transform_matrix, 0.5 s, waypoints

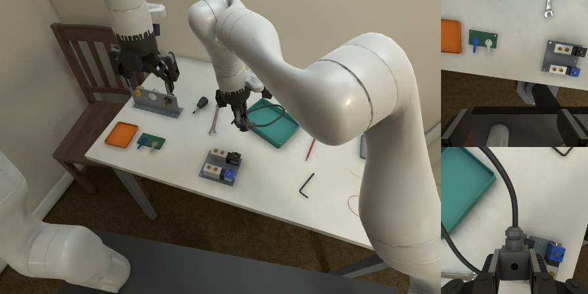R 489 26 975, 3 -26 -97, -99 -11 0, 27. L 429 256 1120, 0 0 -100, 0 -100 0, 85. Camera 16 13 1496, 57 10 -81, 17 -98 0
right matrix: 0.103 -0.994 0.029 0.489 -0.961 -0.107 -0.256 0.026 0.258 -0.002 -0.966 0.975; gripper: 0.027
left matrix: 1.000 0.001 0.000 0.429 0.001 -1.000 0.000 0.256 0.000 0.000 -1.000 1.120; gripper: 0.085

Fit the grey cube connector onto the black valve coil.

right matrix: -0.150 -0.988 -0.039 0.462 -0.954 0.155 -0.256 0.041 0.259 -0.001 -0.966 0.900; gripper: 0.013
left matrix: 1.000 0.000 0.000 0.429 0.000 -1.000 0.000 0.256 0.000 0.000 -1.000 1.120
